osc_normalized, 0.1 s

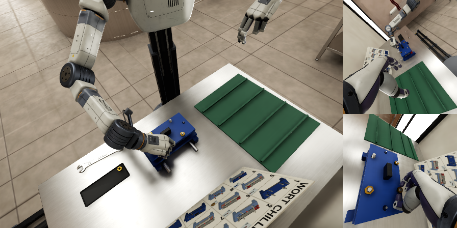R 590 -187 85, 1 -1 -100, 17 99 -1, 13, tips 17 27 107, 18 67 108, 6 44 73, -10 40 63, -21 39 57. L 388 243 347, 0 0 -100, -37 93 0, 70, tips 15 -5 125, 24 -89 125, 6 -89 125, -10 -40 66, -22 -40 59. Base. Camera 898 -171 745, -57 9 -82, 29 95 -10

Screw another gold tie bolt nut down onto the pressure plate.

[-0.002, 0.004, 0.001, -0.002, 0.000, 0.316, 0.73, 0.000, 0.000, 0.000, 0.000, 0.000, 0.000, 0.000, -0.001, 0.007, 0.000, 0.000, 0.000, -0.004, 0.000, 0.006, 0.000, 0.000, 0.000, 0.000, 0.000, 0.000, -0.46, 0.000, 0.000, 0.000, 0.000, 0.000, 0.000, 0.000, 0.000, 0.000, 0.000, 0.000, 0.000, 0.000, 0.000, 0.000, 0.000, 0.000, 0.000]
